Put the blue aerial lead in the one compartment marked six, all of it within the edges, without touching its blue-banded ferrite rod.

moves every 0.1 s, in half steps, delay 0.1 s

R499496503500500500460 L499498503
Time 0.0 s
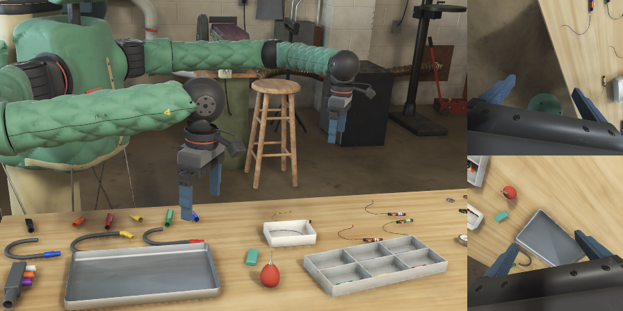C521 R484621482500600500459500409110e359582470 L580631622500600500459500409110e537589741

R504498509500502500460
R515502519500506500460
R530508533500514500460
R542514549500520500460
R555522564500526500460
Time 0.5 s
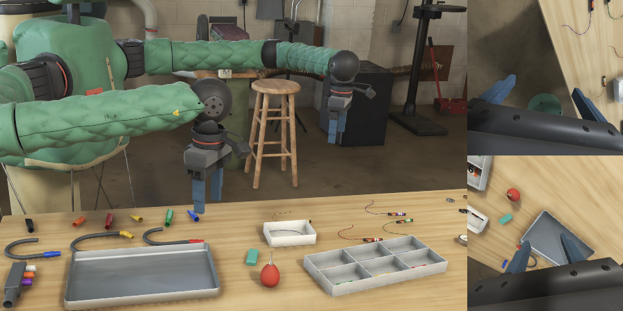C521 R490624488500600500450500413036e365583471 L580631623500600500459500409110e537589741

R565524572500530500477e587498511
R570524576500532500500 L498496504
R571524577499532498500
R570526578499532498500
R571526577499532498500
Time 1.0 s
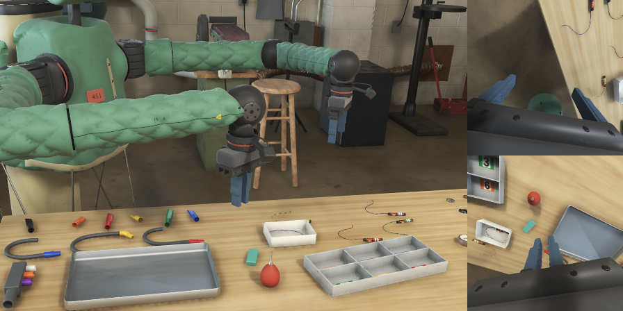C521 R508631506500600500428500430013e385583474 L580631623500600500459500409110e537589741

R573526579500532500500e598506528 L498498501
R573526579500532500500e602506533 L498498501
R568526575500534500500e596506534
R560530568499536498500
R557534563499530498500
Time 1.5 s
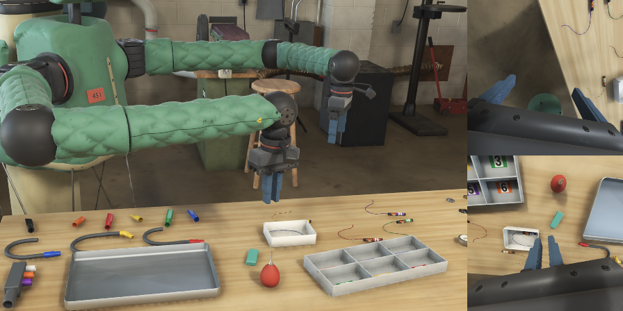C521 R526639525499600500411499455013e407583481 L580631623500600500459500409110e537589741

R557540563502522499500
R558550565502520499500
R557558560499520498500e580532543
R552558556499520498500e575528543
R542548549499518498500
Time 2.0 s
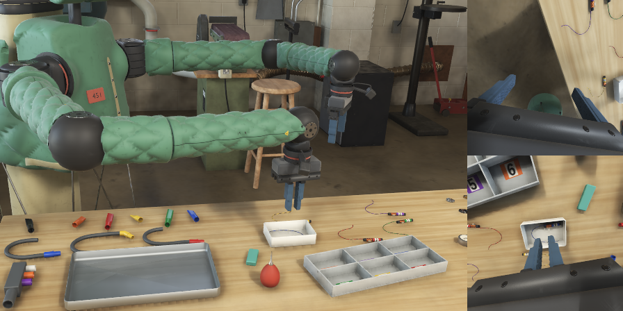C521 R541653541499600500404499474013e425589490 L580631623500600500459500409110e537588741

R529538536500514500500
R520524523502510499500
R511510512
L497496499
hold
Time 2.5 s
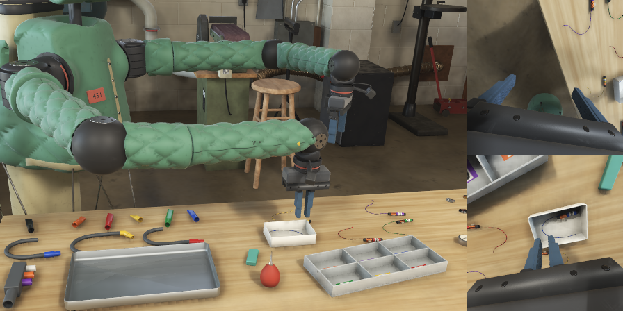C521 R546660547500600500402500481013e431593494 L580631623500600500459500409110e537589741

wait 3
R497496499
hold
R496494501
hold
R497496499
hold
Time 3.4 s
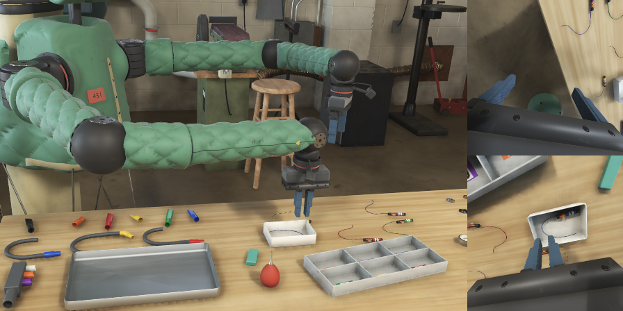C521 R546659547500600500402500481013e431593494 L580631623500600500459500409110e537589741

R501506497
R507520496497500499500
R508536497
R504550499e519532514
R500550500e515528512
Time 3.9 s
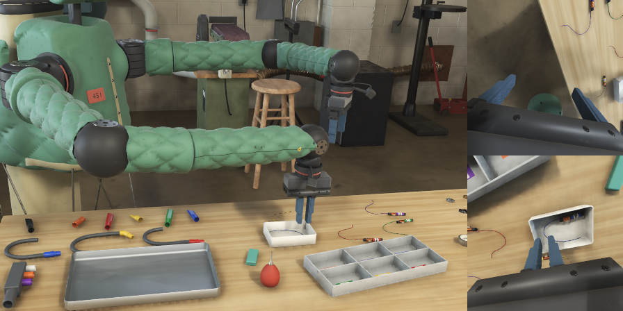C521 R547667546500600499402500481013e432596495 L580631623500600500459500409110e537589741

R497538499
R497522499
R497516499
R498508501
hold
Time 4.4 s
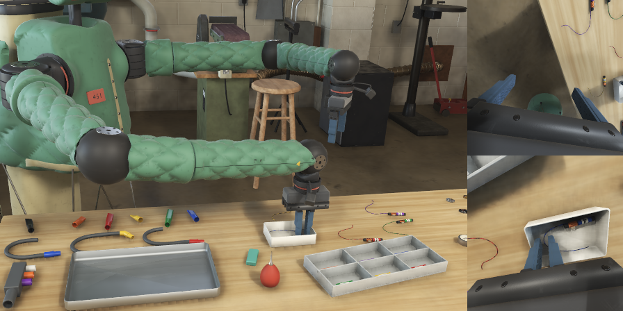C521 R547673546500600499402500481013e433599495 L580631623500600500459500409110e537589741

R498500501500500500487
hold
hold
hold
hold
hold
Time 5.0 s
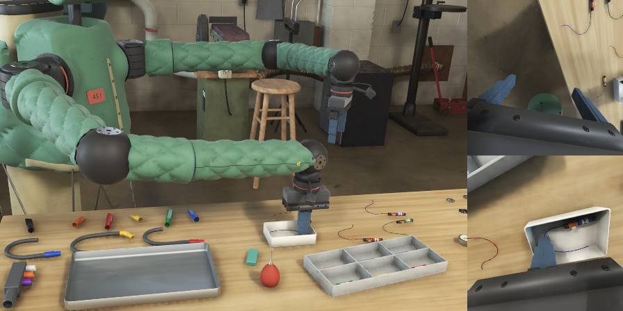C521 R547673546500600499402500481000e433599495 L580631623500600500459500409110e537589741

hold
R494486499
R491470497
R485448496
R477434494
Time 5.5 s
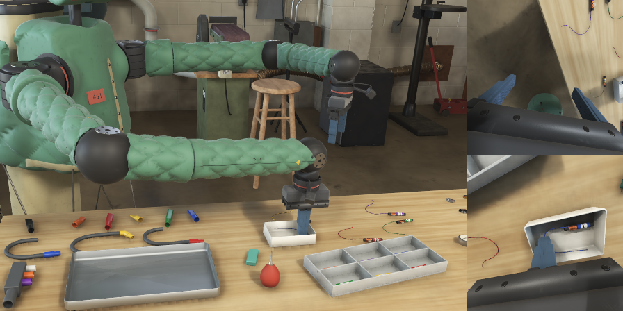C521 R547670546500600499402500481000e431597494 L580631623500600500459500409110e537589741

R466434489e481472486
R456438484
R446450484
R438462479
R439466478
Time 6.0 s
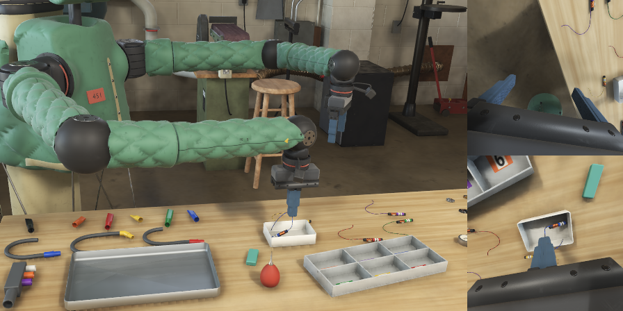C521 R536655542500600499402500481000e420590487 L580631623500600500459500409110e537589741

R446464481
R463452489
R482444495
R496448501e512482507 L499498503
R499464503e512484507
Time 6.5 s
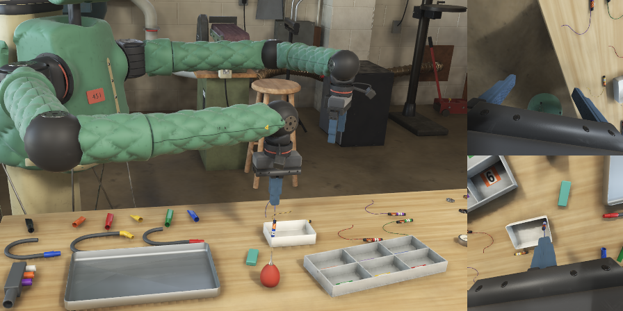C521 R527644539500600499402500481000e413585483 L580631623500600500459500409110e537589741

R499480503e514496507
hold
hold
R497496499
R498496501 L498496501
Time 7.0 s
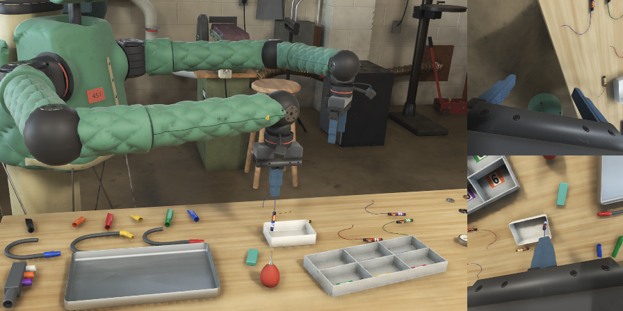C521 R527641539500600499402500481000e413584484 L580631623500600500459500409110e537589741

hold
hold
hold
hold
hold
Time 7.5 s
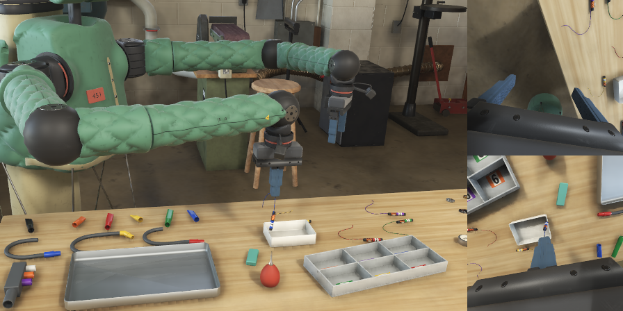C521 R527641539500600499402500481000e413584484 L580631623500600500459500409110e537588741

hold
hold
hold
hold
hold
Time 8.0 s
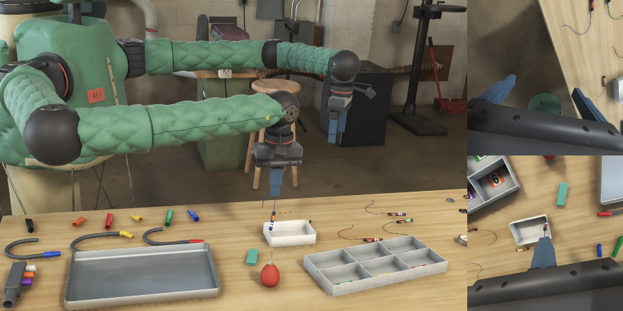C521 R527641539500600499402500481000e413584484 L580631623500600500459500409110e537588741

hold
hold
hold
hold
hold
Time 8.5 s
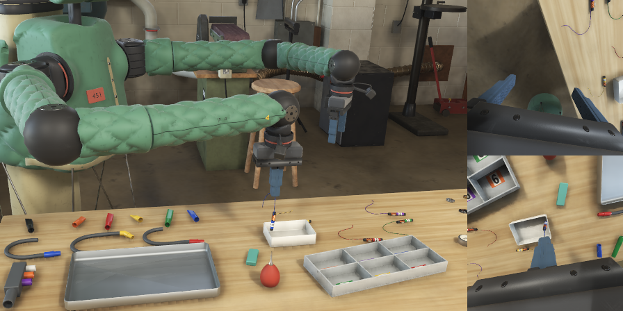C521 R527641539500600499402500481000e413584484 L580631623500600500459500409110e537588741

hold
hold
hold
hold
hold
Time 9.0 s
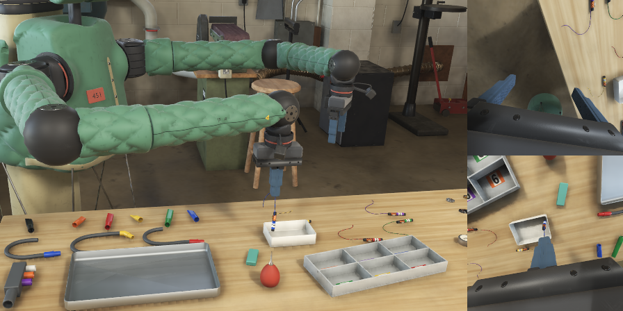C521 R527641539500600499402500481000e413584484 L580631623500600500459500409110e537588741

hold
hold
hold
hold
hold
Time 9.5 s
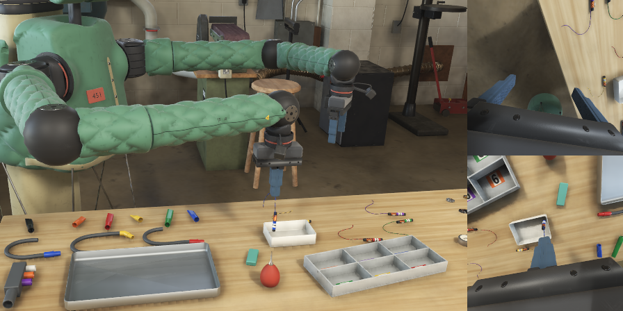C521 R527641539500600499402500481000e413584484 L580631623500600500459500409110e537588741

hold
hold
hold
hold
hold
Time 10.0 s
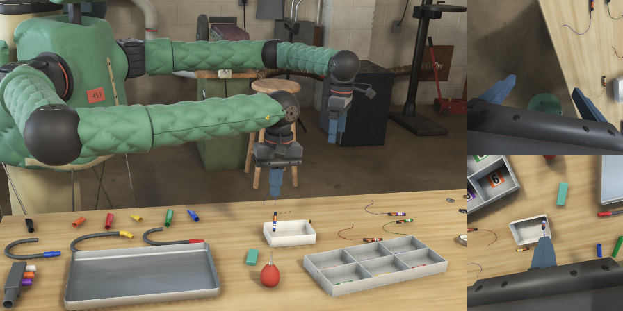C521 R527641539500600499402500481000e413584484 L580631623500600500459500409110e537588741

hold
hold
hold
hold
hold
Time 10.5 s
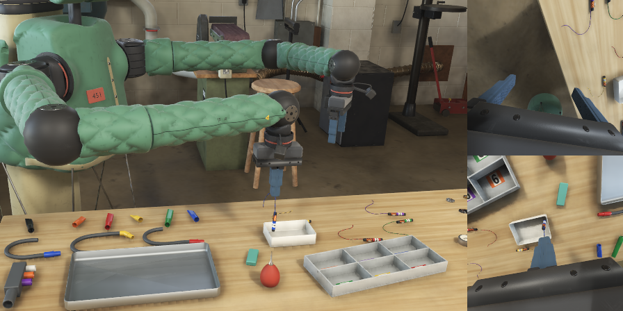C521 R527641539500600499402500481000e413584484 L580631623500600500459500409110e537588741

hold
hold
hold
hold
hold
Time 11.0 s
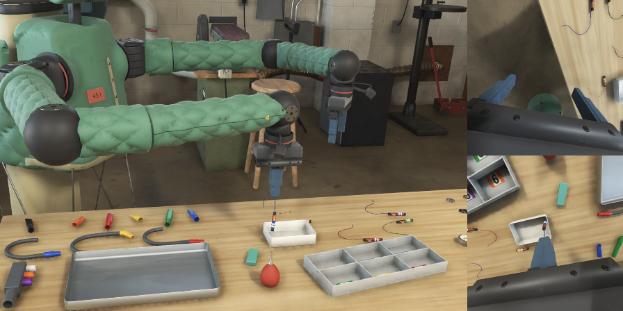C521 R527641539500600499402500481000e413584484 L580631623500600500459500409110e537588741

hold
hold
hold
hold
hold
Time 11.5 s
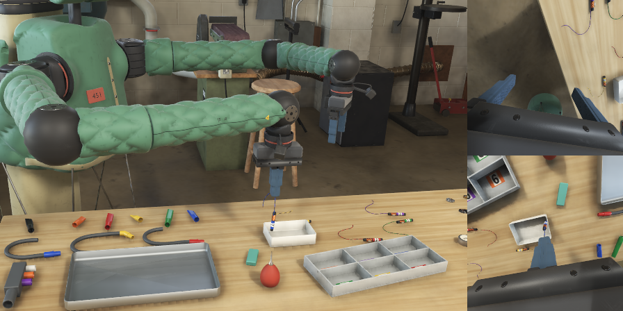C521 R527641539500600499402500481000e413584484 L580631623500600500459500409110e537588741

hold
hold
hold
hold
hold
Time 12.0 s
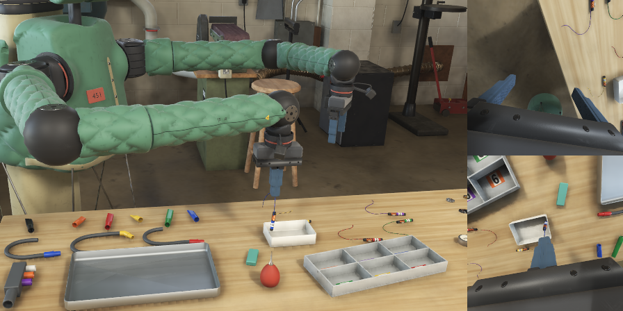C521 R527641539500600499402500481000e413584484 L580631623500600500459500409110e537588741

hold
hold
hold
hold
hold
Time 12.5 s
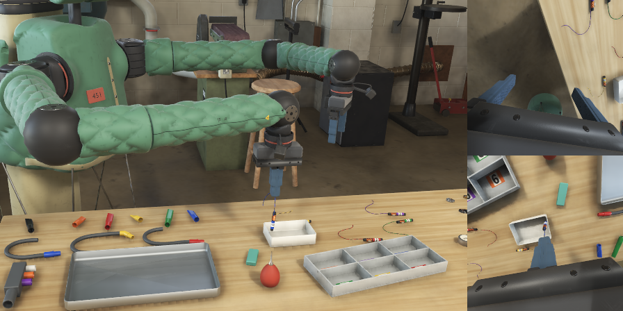C521 R527641539500600499402500481000e413584484 L580631623500600500459500409110e537588741

hold
hold
hold
hold
hold
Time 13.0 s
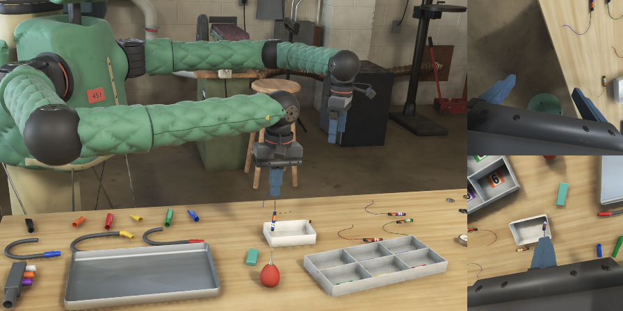C521 R527641539500600499402500481000e413584484 L580631623500600500459500409110e537588741

hold
hold
hold
hold
hold
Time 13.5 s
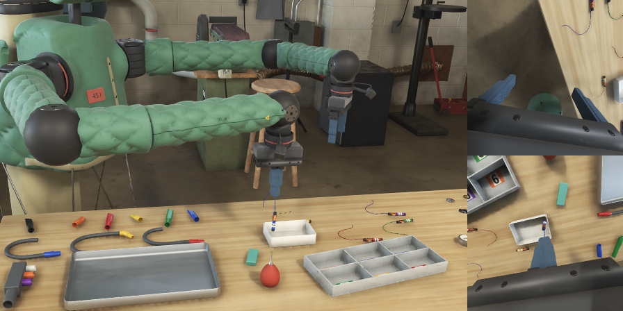C521 R527641539500600499402500481000e413584484 L580631623500600500459500409110e537588741

hold
hold
hold
hold
hold
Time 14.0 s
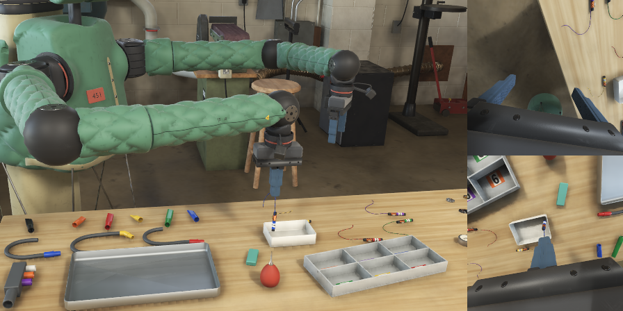C521 R527641539500600499402500481000e413584484 L580631623500600500459500409110e537588741

hold
hold
R501498497499500498500
R504498492496500498500
R511498481491498494500
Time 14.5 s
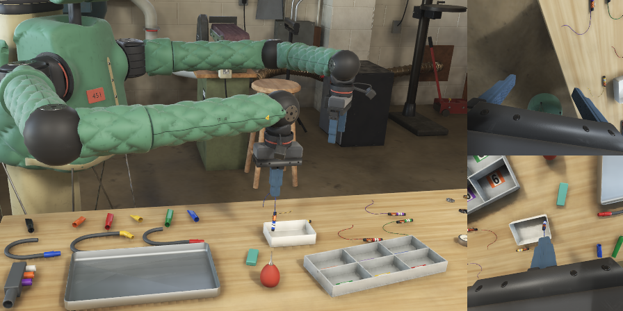C521 R527641538501600499402500481000e413584484 L580631623500600500459500409110e537588741

R520496469484498491500
R529496457478496488500
R536498449473496485500
R540498442471494481500e516490509
R544496437468494481500
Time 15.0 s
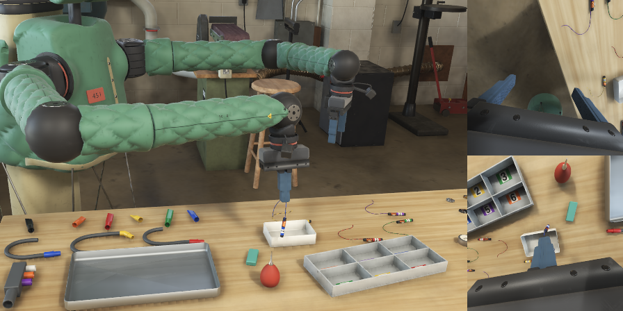C521 R534642528510598482403506478000e414582484 L580631623500600500459500409110e537589741

R545494434465494480500
R544496437467494479500
R542496440468494481500
R536494447472494483500e518500509
R530494455477496487500
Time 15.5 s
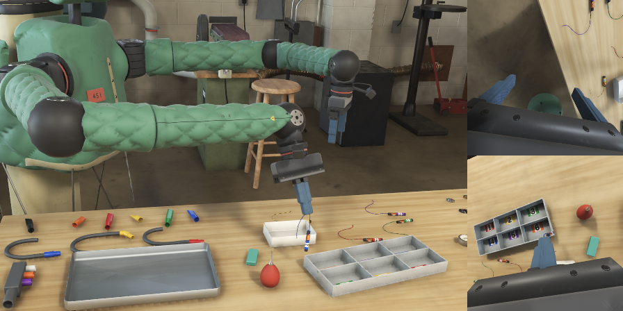C521 R546641512527586457406515469000e415580485 L580631623500600500459500409110e537589741

R523494465482496488500
R512496482488498493500
R505496489492498496500
R502494496
hold
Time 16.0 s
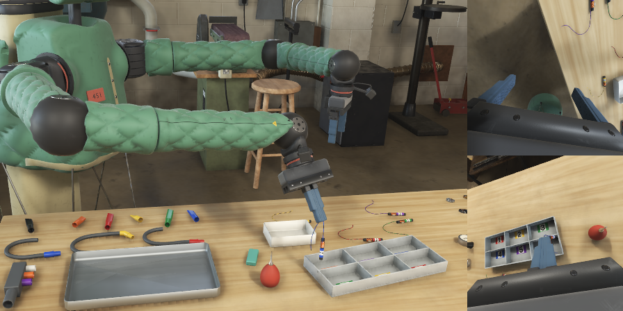C521 R551641505535578448408517465000e415580485 L580631623500600500459500409110e537589741

hold
hold
hold
hold
R499496503
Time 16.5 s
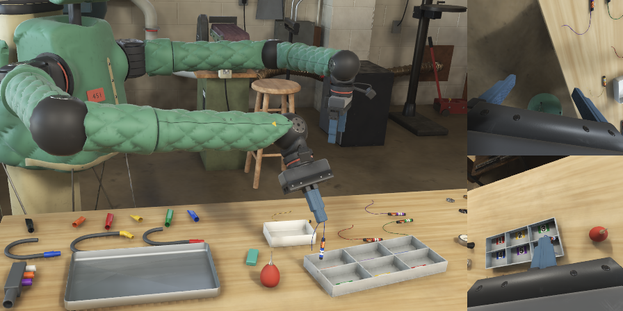C521 R551641505535578447408517465000e415580485 L580631623500600500459500409110e537589741

hold
hold
hold
hold
hold
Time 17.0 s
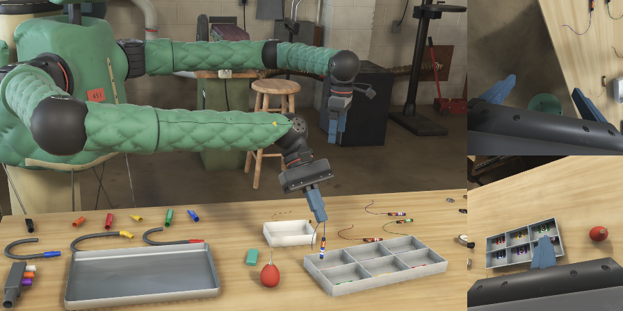C521 R551641505535578448408517465000e416580485 L580631623500600500459500409110e537589741

hold
hold
R497512499
R498530497
R497542495e516524506
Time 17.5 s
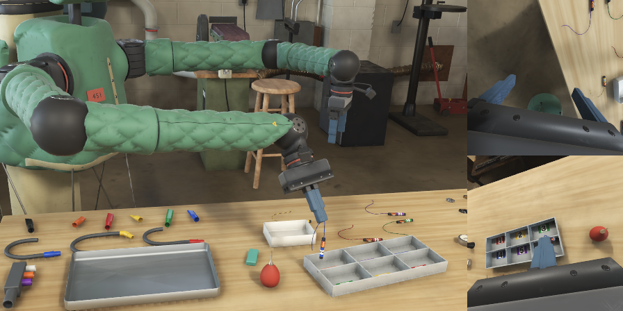C521 R551643505535578448408517465000e416581485 L580631623500600500459500409110e537589741

R495544496
R495534496
R499524498
R512512504500502500500
R525510512499502503500
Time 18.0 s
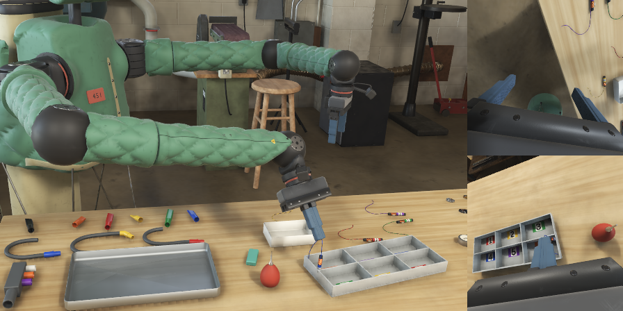C521 R551652504535578447408517465000e417585486 L580631623500600500459500409110e537589741

R536512517499500506500
R538516518498498508500
R539522519502498511500e562512538
R536524517509498513500
R528524517519498514500
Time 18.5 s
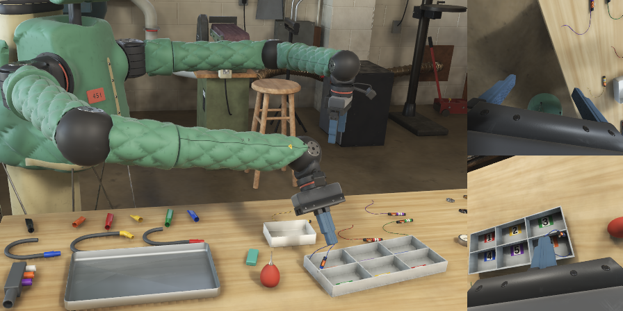C521 R560658508529581448407511465000e429587493 L580631623500600500459500409110e537588741

R520526515528498517500
R516526513534498518500
R512522511534496515500 L497496499
R507522510536496514500
R503520508536498514500
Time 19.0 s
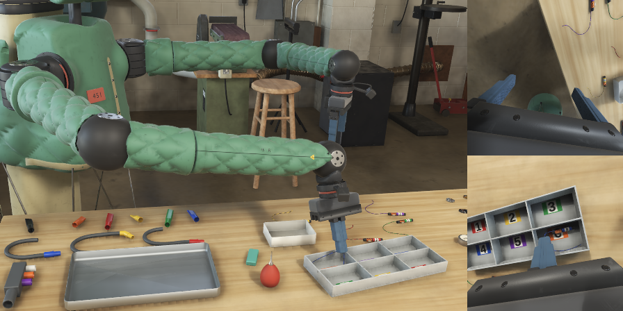C521 R566665511517595472407506465000e434594496 L580631623500600500459500409110e537588741

R502520506532498515500
R500520507528498513500
R499522506522498507500e523530520 L498498501
R497520502512500504500
R497510499506500501500
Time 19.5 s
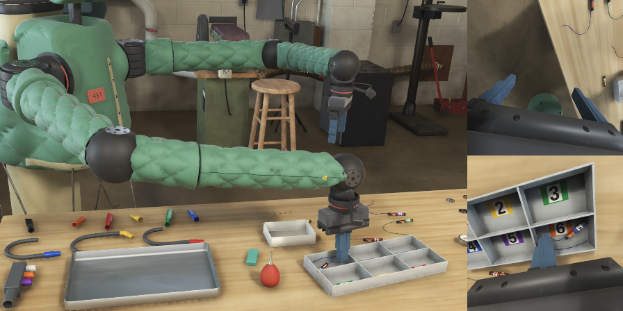C521 R566671512507600497407505465000e437600499 L580631623500600500459500409110e537589741

R498500501
R498498501500500500500
R498498501 L497496499
hold
R497496499500500500510
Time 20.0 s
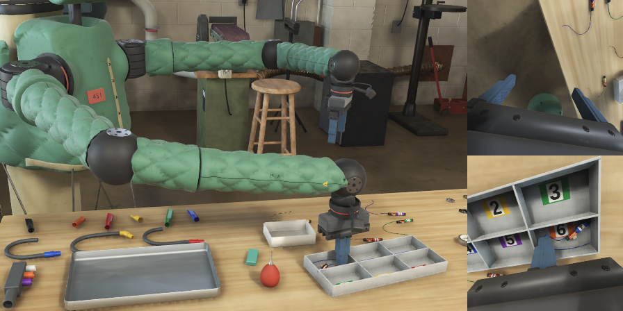C521 R566672512506600499407505465000e437600499 L580631623500600500459500409110e537589741

hold
hold
hold
R498492501
R498478501
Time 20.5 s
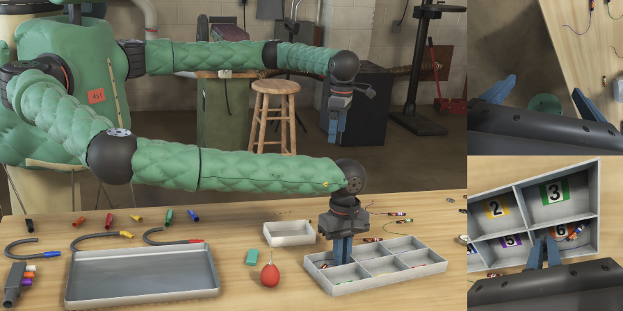C521 R566672512506600499407505465010e437600499 L580631623500600500459500409110e537589741

R498462501
R497446499
R492432498500500500540
R482418495500500500540e499470498 Le505508482
R470418491500500500540e492468491
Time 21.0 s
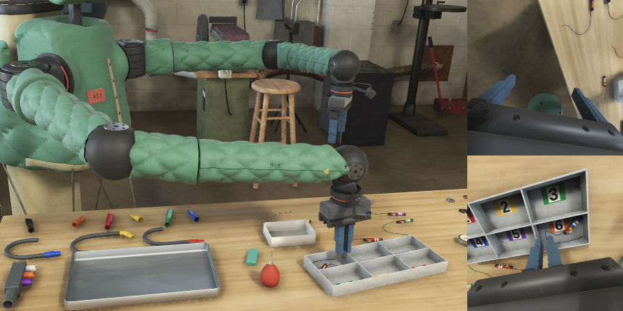C521 R565660512506600499407505465026e435594497 L580631623500600500459500409110e537589741

R466424489500500500533e486472490 Le503510483
R465444487
R477458491
R485474496
L498498501
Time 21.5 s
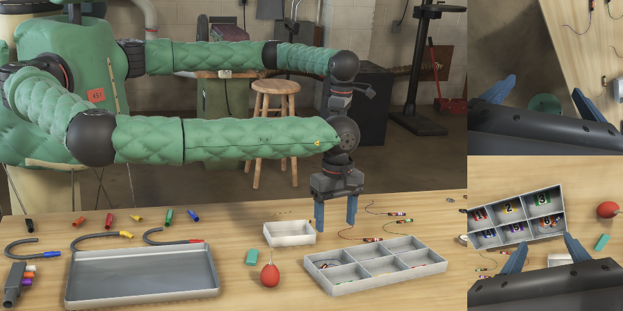C521 R559645510506600499407505465070e429588493 L580631623500600500459500409110e537589741

hold
hold
hold
hold
R498496501
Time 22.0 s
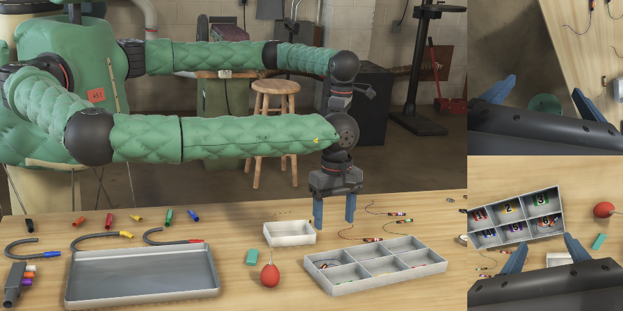C521 R558645509506600499406505465070e428588492 L580631623500600500459500409110e537589741

hold
hold
hold
hold
hold
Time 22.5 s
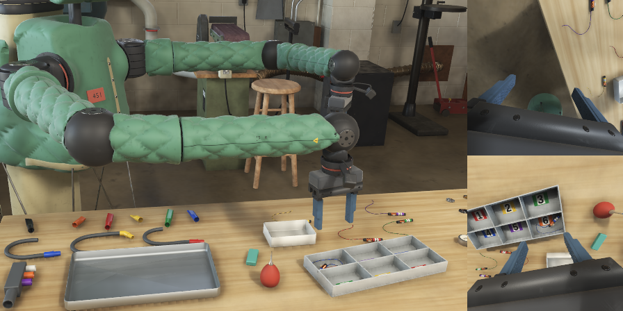C521 R558645509506600499407505465070e428588492 L580631623500600500459500409110e537589741

done
